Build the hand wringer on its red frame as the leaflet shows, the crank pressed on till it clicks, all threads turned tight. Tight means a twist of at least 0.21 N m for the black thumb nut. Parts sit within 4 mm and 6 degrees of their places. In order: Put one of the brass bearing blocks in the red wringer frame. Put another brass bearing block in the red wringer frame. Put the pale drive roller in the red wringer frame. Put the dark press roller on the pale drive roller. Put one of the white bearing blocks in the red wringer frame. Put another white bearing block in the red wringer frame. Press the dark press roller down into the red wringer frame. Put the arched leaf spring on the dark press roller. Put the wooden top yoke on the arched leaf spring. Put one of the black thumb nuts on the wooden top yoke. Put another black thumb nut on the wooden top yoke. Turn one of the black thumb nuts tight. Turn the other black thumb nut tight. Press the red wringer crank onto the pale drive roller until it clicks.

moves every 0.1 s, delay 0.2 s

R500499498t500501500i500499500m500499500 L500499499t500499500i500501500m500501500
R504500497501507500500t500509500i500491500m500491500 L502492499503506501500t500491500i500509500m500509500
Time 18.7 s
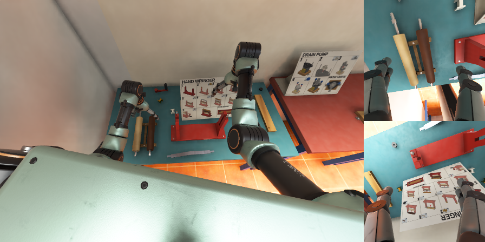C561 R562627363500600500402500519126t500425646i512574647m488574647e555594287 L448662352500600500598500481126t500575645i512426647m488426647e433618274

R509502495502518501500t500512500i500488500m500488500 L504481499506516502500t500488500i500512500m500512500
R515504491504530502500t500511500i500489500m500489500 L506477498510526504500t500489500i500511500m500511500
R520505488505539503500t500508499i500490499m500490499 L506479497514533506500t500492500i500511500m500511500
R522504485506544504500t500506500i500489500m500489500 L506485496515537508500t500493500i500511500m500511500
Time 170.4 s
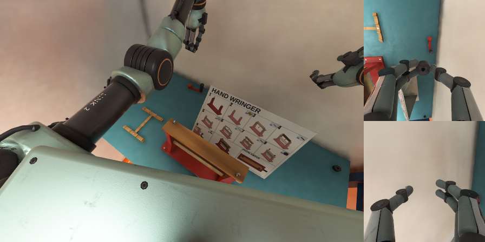C561 R622567337532557575442575468045t500468646i512531646m488531647e633578234 L517579392504600509562491578020t500518645i512481646m488482646e482551320

R535541471475511512500
R534541468477511513500
R533541468479511514500
R534543467480511514500
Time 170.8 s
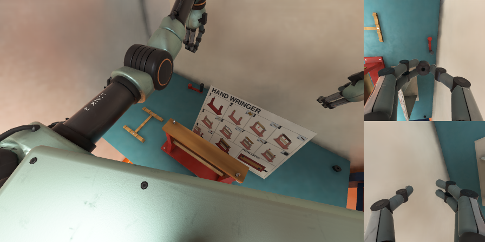C561 R638586325529585544424548456045t500468646i512531646m488531647e636572230 L517580392504600509562491578020t500518645i512481646m488482646e482551320

R534543469483510513500
R534542470487510512500
R534541470490510511500
R536542469492510509500
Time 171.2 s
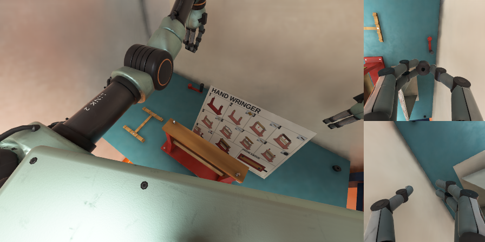C561 R653605311514598515411519460045t500468646i512531646m488531647e637569227 L517580392504600509562491578020t500518645i512481646m488482646e482551320

R537541470494509507500
R537540470496508505500
R537541469497508503500
R537540468498507501500
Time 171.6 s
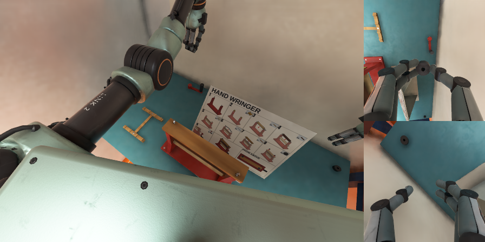C561 R669624299502600502404502472045t500468646i512531646m488531647e637570224 L516580392504600509562491578020t500518645i512481646m488482646e481551320

R536538467499506500500
R532535469500504499500
R526531472500503498500
R518524478
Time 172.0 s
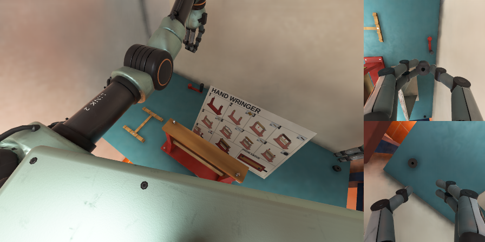C561 R685642285498600500402498481045t500468646i512531646m488531647e635574224 L516580392504600509562491578020t500518645i512481646m488482646e481551320

R511516485
R505507492
hold
hold
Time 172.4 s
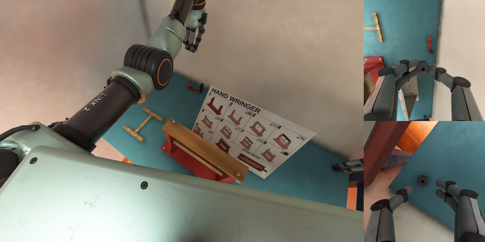C561 R693652277500600500401500483045t500468646i512531646m488531647e633577226 L516580393504600509562491578020t500518645i512481646m488482646e481551320

hold
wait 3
R498498500
hold
hold
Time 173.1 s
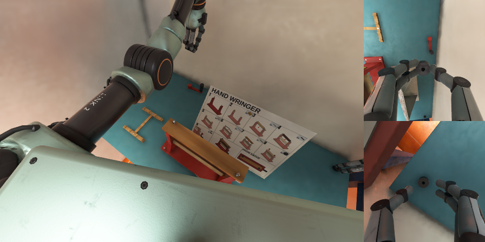C561 R693652277500600500401500483045t500468646i512531646m488531647e633578226 L516580393504600509562491578020t500518645i512481646m488482646e481551320

hold
R500506500500501500500
R501514501
R499517502
R499515500
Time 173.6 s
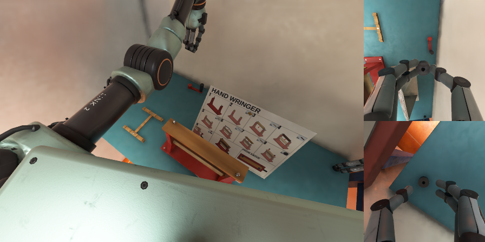C560 R694654277500600500401500484045t500468646i512531646m488531647e633579228 L516580393504600509562491578020t500518645i512481646m488482646e481551320

R498512499
R498508499
R498504498
hold
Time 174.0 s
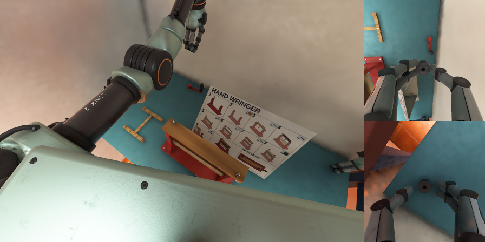C561 R694661278500600500401500484045t500468646i512531646m488531647e631582233 L516580392504600509562491578020t500518645i512481646m488482646e481551320

hold
R499499498t500504500i500496500m500495500
R499500498t500505500
Rt500505500i500495500m500495500
Rt500505500i500496500m500495500
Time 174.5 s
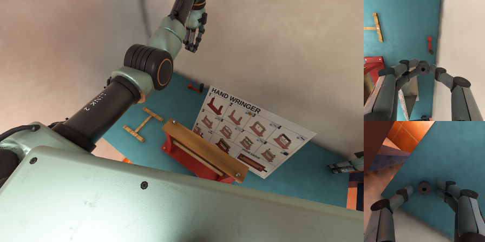C561 R694662277500600500401500484044t500469646i512530646m488530647e630583234 L516580392504600509562491578020t500518645i512481646m488482646e481551320

Rt500505500i500496500m500495500
Rt500505500i500496500m500495500
Rt500505500i500496500m500495500
Rt500505500i500496500m500495500
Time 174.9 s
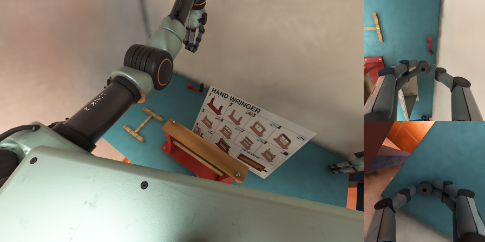C561 R694663277500600500401500484032t500475646i512525646m488524647e630583234 L516580392504600509562491578020t500518645i512481646m488482646e481551320

Rt500505500i500496500m500495500
Rt500500499i500496501m500499500
Rt500502499i500501500m500498499
R499497498t500509497i500495498m500493497
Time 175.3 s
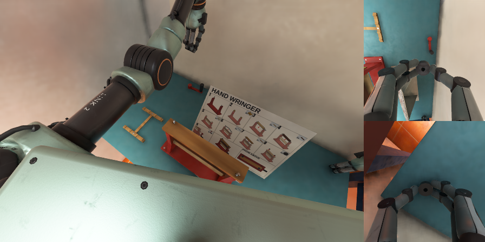C561 R694663277500600500401500484023t500480646i512521646m488520647e630583234 L516580392504600509562491578020t500518645i512481646m488482646e481551320

R499490499t500517494i500490496m500488496
R498480500t500521491i500485494m500484494
R495469502500499500500t500519492i500486495
R489462506499497500500
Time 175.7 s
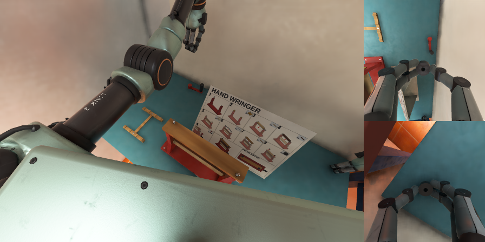C561 R694660278500600500401500484020t500482645i512520646m488519647e631581231 L516580392504600509562491578020t500518645i512481646m488482646e481551320

R478455515498494500500
R468453524497490500500
R463452528497487499500
R461451529498485498500
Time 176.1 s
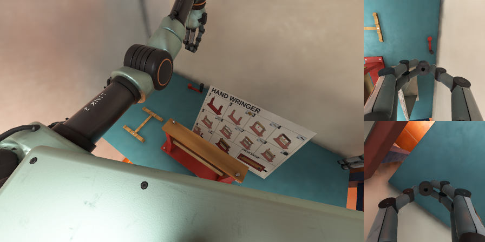C560 R689646282501600498402500479019t500482645i512520646m488518646e634576226 L516580393504600509562491578020t500518645i512481646m488482646e481551320

R459451528499483496500
R458452526501480494500
R457453525502478491500
R456453525503475489500
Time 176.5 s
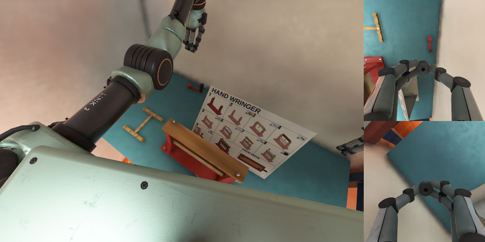C561 R674626294506600495409503458019t500482645i512520646m488518646e636571224 L516580393504600509562491578020t500518645i512481646m488482646e481550320

R457453524505473487500
R458454523506473485500
R458454523508473482500
R458454523511474481500
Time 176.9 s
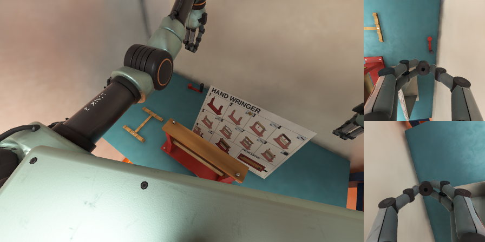C561 R656606306523597505432519429019t500482645i512520646m488518646e637569226 L516580392504600509562491578020t500518645i512481646m488482646e482551320

R458453523514477481500
R459455521516481483500
R461459519517484487500
R466465516517488491500
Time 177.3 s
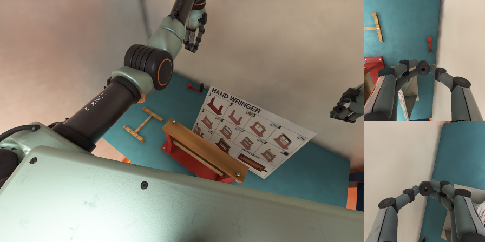C561 R638586317542585532472545415019t500482645i512520646m488518646e634576232 L517580392504600509562491578020t500518645i512481646m488482646e482550320

R474473511515492495500
R481480507511495498500
R489489503506498499500
hold
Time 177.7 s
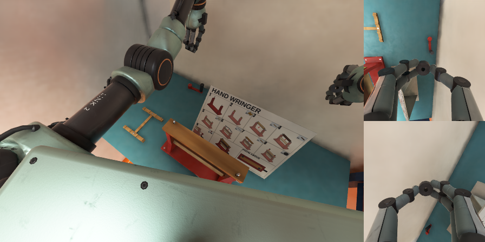C561 R624570325546567558495567426019t500482645i512520646m488518646e630583239 L517580392504600509562491578020t500518645i512481646m488482646e482550320

Ri500485495
hold
hold
hold
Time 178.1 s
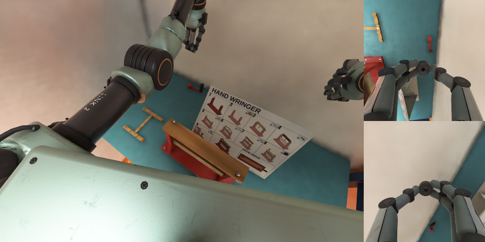C561 R622568326545564563497571430019t500482645i512520646m488518646e628585241 L517580392504600509562491578020t500518645i512481646m488482646e482550320

R499499498
R499500498
hold
hold
hold
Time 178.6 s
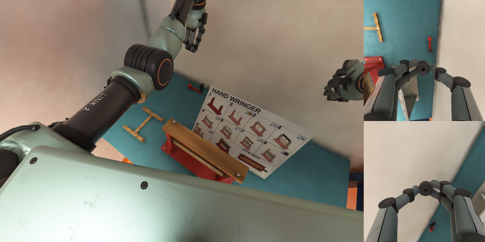C561 R622568326545564563497571430019t500482645i512520646m488518646e628584241 L517580392504600509562491578020t500518645i512481646m488482646e482551320

B499501499
B494505494
B488512488
B482518481
B477523475
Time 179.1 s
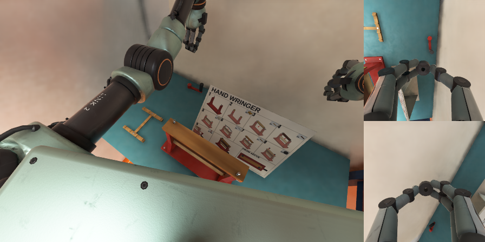C561 R622569325545564562497571429019t500482645i512520646m488518646e628584241 L516580392503600509562491578020t500518645i512481646m488482646e481550320

B471529469
B467534465
B463539460
B460542456
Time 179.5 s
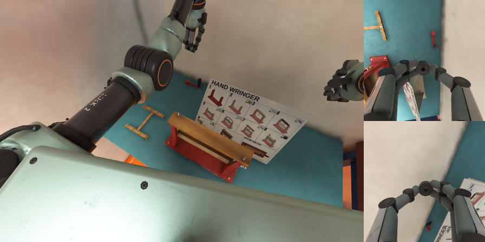C561 R621568325545564563497571430019t500482645i512520646m488518646e630584244 L516580392504600509562491578020t500518645i512481646m488482646e482551321

B457546452
B456548450
B453551448
B452552447
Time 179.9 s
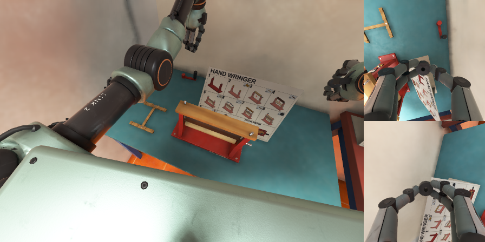C561 R621568326545564563497571430019t500482645i512520646m488518646e630584246 L516580392504600509562491578020t500518645i512481646m488482646e482551322

B453550447
B453550448
B453550448
Rt500517493i500484494m500485495 B457546452
